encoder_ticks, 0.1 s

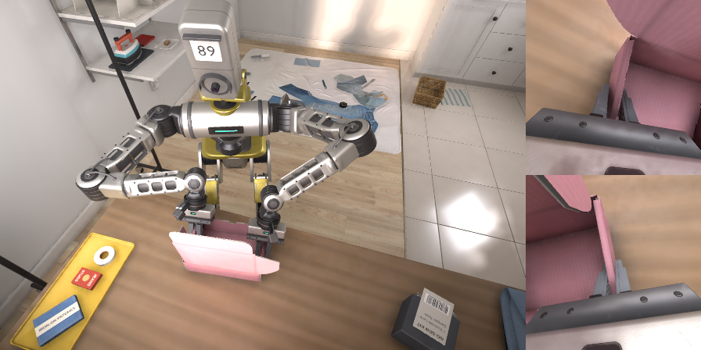R joints 85 34 -90 128 -122 98 102, 402 -108 37, 46 -11 -88, -19 -98 2, 9. L joints 117 34 -126 116 -106 49 79, 470 105 30, 43 -15 -89, -18 -98 8, 17. Torso joints 246. Base. Camera 834 91 850, -65 3 -76, 5 100 0
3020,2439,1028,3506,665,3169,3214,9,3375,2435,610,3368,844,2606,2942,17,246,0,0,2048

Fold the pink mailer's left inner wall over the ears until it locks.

3015,2431,1013,3498,658,3172,3211,0,3387,2412,603,3370,818,2642,2960,15,245,0,0,2048
